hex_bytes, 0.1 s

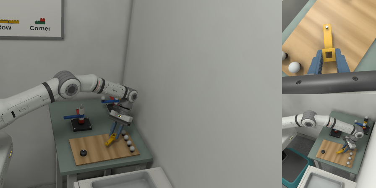R -9 918 1165, -23 86 -45, -88 0 47, 25. Camera 968, 7 49 87, 99 -14 0

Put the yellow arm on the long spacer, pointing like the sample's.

8618B872886C80374AFFF
